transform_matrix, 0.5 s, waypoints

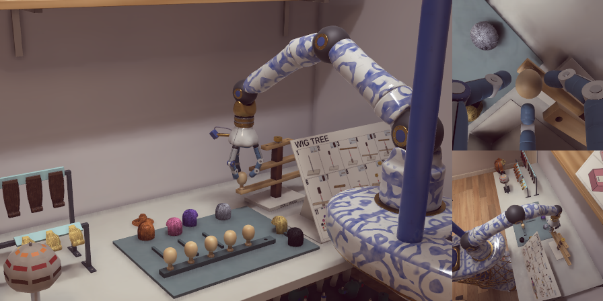R 633 58 134, 1 1 -100, 28 -96 -1, 44, tips 0 -30 147, 26 15 147, -26 15 147. Base. Camera -735 1090 747, 78 -55 -30, -58 -82 1
matrix: 0.960 0.279 0.012 0.633 0.279 -0.960 0.012 0.058 0.015 -0.008 -1.000 0.134; gripper: 0.044; thumb: 0.000 -0.030 0.147; index: 0.026 0.015 0.147; middle: -0.026 0.015 0.147
base: 0.000 0.000 0.000

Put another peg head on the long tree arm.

matrix: 0.939 0.344 0.008 0.557 0.344 -0.939 0.016 0.106 0.013 -0.012 -1.000 0.153; middle: -0.025 0.015 0.147
